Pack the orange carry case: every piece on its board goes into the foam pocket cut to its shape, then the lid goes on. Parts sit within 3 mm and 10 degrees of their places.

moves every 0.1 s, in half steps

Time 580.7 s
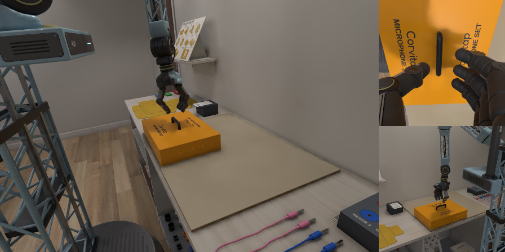C522 R477575492507600504593492536041t500467676i530531678m500531678r470531678e459391493

R490412490m500504500r500504500
R481432485
R475448479
R471466477
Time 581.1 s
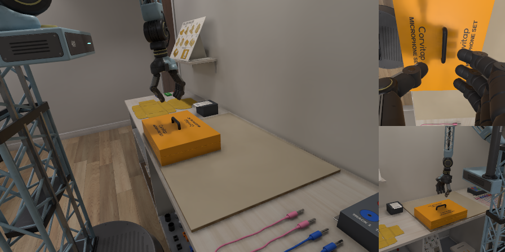C522 R472558489507600504593492536048t500463676i530534678m500534678r470534678e453376482

R471482479
R479494485
hold
hold
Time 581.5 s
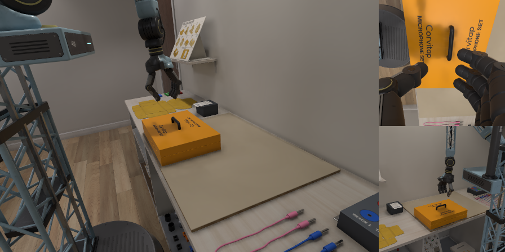C522 R469557486507600503593492536048t500463676i530534678m500534678r470534678e450373481

hold
hold
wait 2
R500502498
hold
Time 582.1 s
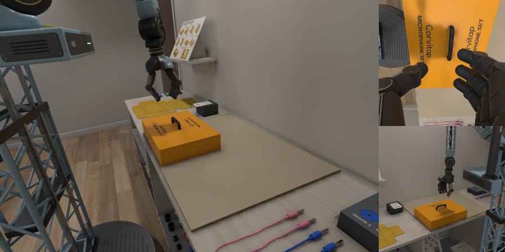C522 R469557486507600503593493536048t500463676i530534678m500534678r470534678e451373481

hold
hold
hold
hold
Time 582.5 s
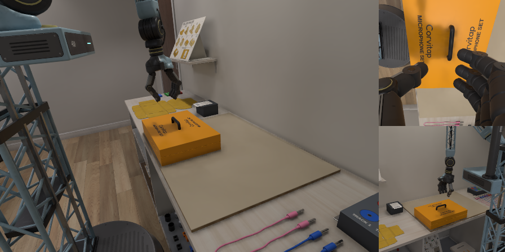C522 R469557486507600503593493536048t500463676i530534678m500534678r470534678e451373482

hold
hold
hold
hold
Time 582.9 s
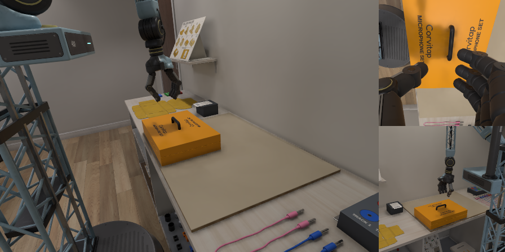C522 R469557486507600503593493536048t500463676i530534678m500534678r470534678e451373482

done
